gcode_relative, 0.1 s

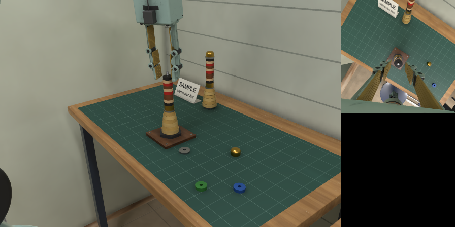R 311 -607 1041, 5 -10 -99, -91 -42 0, 54. Camera -501 -74 1343, 75 -50 -42, -57 -82 -4

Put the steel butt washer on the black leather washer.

G91 G1 X-2.7 Y6.5 Z2.0
